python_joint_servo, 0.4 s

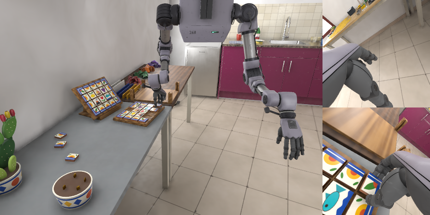R joints -55 4 121 12 -96 -162, -37 -290 43, 11 -4 -99, -95 30 -11, 45, tips 15 16 125, 23 76 126, 5 76 125, -12 43 56, -28 40 51. L joints 6 11 86 11 -55 -1, 517 347 83, 0 0 -100, -100 0 0, 96, tips 15 12 123, 26 -105 124, 5 -106 125, -16 -106 122, -40 -102 103. Torso joints 570. Base. Camera 1403 -101 676, -90 -10 -41, -10 99 -2
right.servo_j([-0.955, 0.070, 2.117, 0.213, -1.668, -2.825])
right.gripper.move(0.045)
right.move_thumb(0.015, 0.016, 0.125)
right.move_index(0.023, 0.076, 0.126)
right.move_middle(0.005, 0.076, 0.125)
right.move_ring(-0.012, 0.043, 0.056)
right.move_little(-0.028, 0.040, 0.051)
left.servo_j([0.102, 0.192, 1.499, 0.201, -0.955, -0.015])
left.gripper.move(0.096)
left.move_thumb(0.015, 0.012, 0.123)
left.move_index(0.026, -0.105, 0.124)
left.move_middle(0.005, -0.106, 0.125)
left.move_ring(-0.016, -0.106, 0.122)
left.move_little(-0.040, -0.102, 0.103)
torso.move(0.570)
base.move(0.000, 0.000, 0.000)

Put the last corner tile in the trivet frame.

right.servo_j([-0.948, 0.067, 2.100, 0.206, -1.653, -2.830])
right.gripper.move(0.050)
right.move_thumb(0.015, 0.013, 0.124)
right.move_index(0.023, 0.080, 0.126)
right.move_middle(0.005, 0.080, 0.125)
right.move_ring(-0.012, 0.042, 0.056)
right.move_little(-0.027, 0.039, 0.052)
